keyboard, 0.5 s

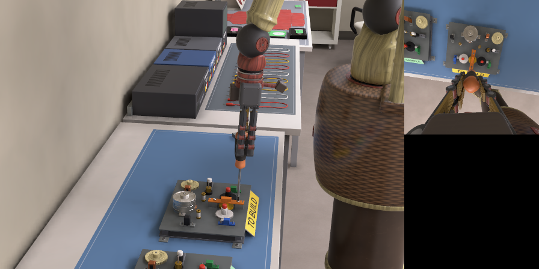R 110 636 1367, -5 100 -2, -4 2 100, 32. Base. Camera 847, 0 41 91, 100 0 0

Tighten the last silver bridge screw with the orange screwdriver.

> d1 s5 e25 x12
